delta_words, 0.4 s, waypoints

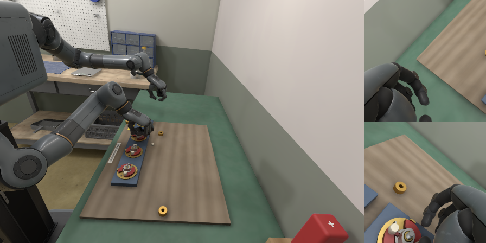R -134 460 635, 0 100 0, 100 0 1, 5, tips 17 31 107, 25 61 109, 6 43 75, -13 40 66. L -96 403 896, 0 100 0, -97 0 25, 5, tips 17 -31 107, 25 -62 109, 6 -43 74, -13 -40 67. Base. Camera 512, 5 51 86, 100 -10 0

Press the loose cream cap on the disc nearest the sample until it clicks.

R down 12 near 3i501500500m500500500r500500500 L right 0 tipaway 0 open 1t500500500i500500500m500500500r500500500 B500500500
